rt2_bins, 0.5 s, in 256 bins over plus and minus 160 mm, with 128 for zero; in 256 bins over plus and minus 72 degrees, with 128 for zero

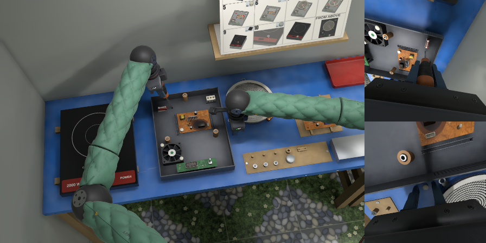R 734 0 21, 0 -1 -100, 99 -13 0, 32. L 904 240 152, -6 -20 -98, 99 -13 -3, 29. Base. Camera 105 317 1415, 46 -8 -89, -26 -96 -5

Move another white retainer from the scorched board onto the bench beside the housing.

0 138 170 170 128 128 128 181 128 128 128 128 128 128 255 128 128 128
